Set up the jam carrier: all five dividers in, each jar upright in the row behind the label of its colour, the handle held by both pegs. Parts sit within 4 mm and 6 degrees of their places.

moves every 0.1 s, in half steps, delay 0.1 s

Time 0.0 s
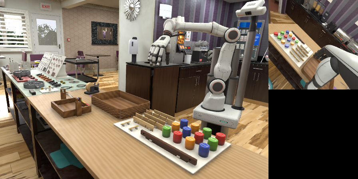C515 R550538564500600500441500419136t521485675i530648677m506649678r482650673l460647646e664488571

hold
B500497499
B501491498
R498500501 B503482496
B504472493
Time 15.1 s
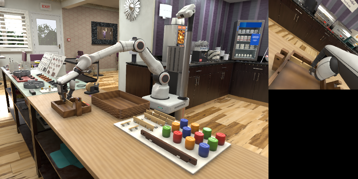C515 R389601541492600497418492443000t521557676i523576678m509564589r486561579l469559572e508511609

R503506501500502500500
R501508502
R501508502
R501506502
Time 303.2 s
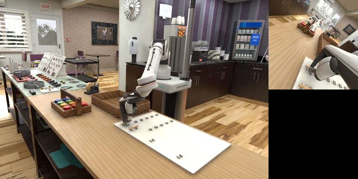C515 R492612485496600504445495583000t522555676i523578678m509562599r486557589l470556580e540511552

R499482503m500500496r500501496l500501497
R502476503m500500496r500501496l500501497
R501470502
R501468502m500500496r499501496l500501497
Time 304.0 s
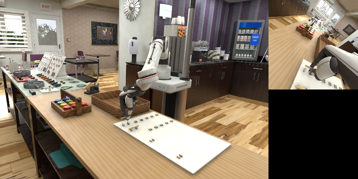C515 R492604485496600503445495583000t522555677i524578678m509562590r486559581l469559573e541507553

hold
hold
R499478503
R499454506
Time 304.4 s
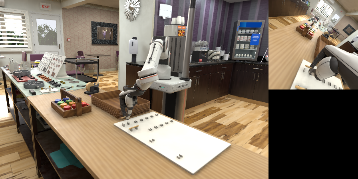C515 R492602486496600504445495583000t522555677i524578678m509564589r486560580l469560572e541506553

R488426515
R471410529
R444418551
R422438572502500499500
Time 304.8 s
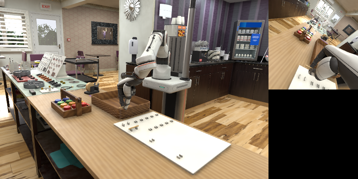C515 R485586491496600503444495583000t522555677i524578678m509564589r486560580l469560572e539493560

R412460582
R410472583
R407482585
R404490588
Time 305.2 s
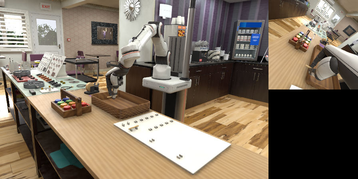C515 R465579509497600503444496583000t522555677i524578678m509564589r486560580l469560572e531481570

R405496587
R405496587
R407498585
R405498587
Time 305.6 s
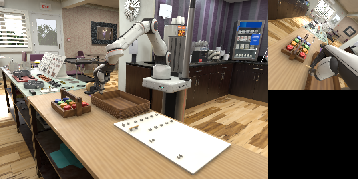C515 R444579527497600503444495583000t522555677i524578678m509564589r486560580l469560572e523477579

R407500585
R406498584
R407498585
R407498585
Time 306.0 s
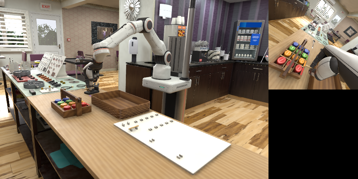C515 R424579545497600504444495583000t522555677i524578678m509564589r486560580l469560572e514476587

R404498585501498502500t502513496r499501499
R404500585
R405506587502500503500
R408512583
